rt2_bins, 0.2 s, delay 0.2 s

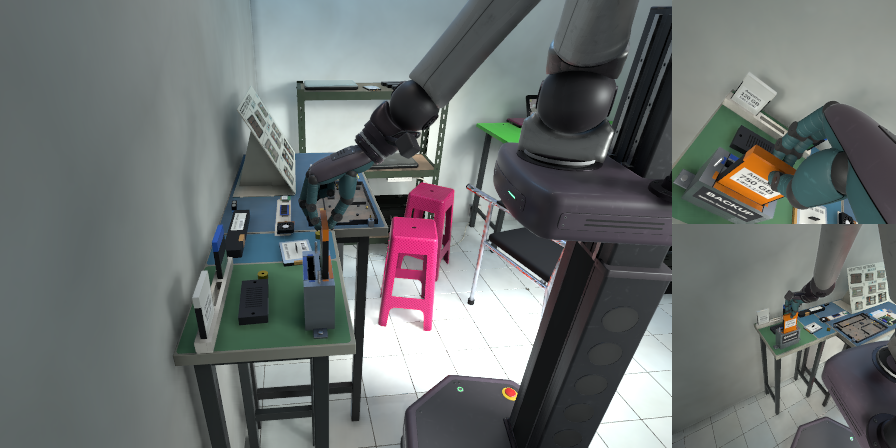R 471 139 189, 14 4 -99, 97 19 15, 5, tips 15 37 124, 23 56 125, 7 57 125, -10 43 56, -22 42 51. Base. Camera 390 733 502, 9 -88 -47, -99 -11 1

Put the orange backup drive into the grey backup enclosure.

0 128 128 109 128 128 128 255 128 128 128 128 128 128 128 128 128 128 128 128 128 128 128 128 128 128
